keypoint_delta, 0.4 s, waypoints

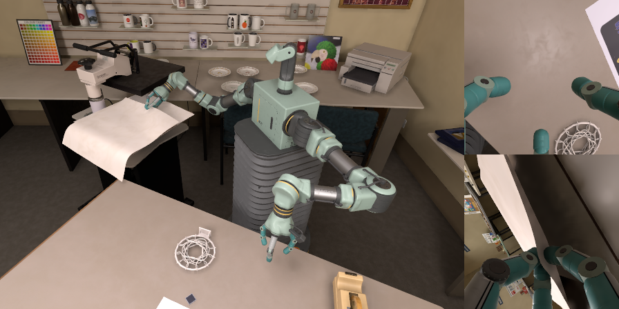R -475 848 1528, -68 52 -51, 73 54 -43, 0, tips 0 -6 148, 8 6 148, -4 4 149. L 155 854 581, -11 96 -24, -41 -26 -87, 70, tips 0 43 147, 38 -22 147, -37 -22 147. Base. Camera 1054, 1 61 79, 100 -2 0

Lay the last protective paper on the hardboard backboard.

R543503575492490497522511484t500520488i477486485m523485482 L500500500502502504498499497t500500500i500500500m500499500 B500500500
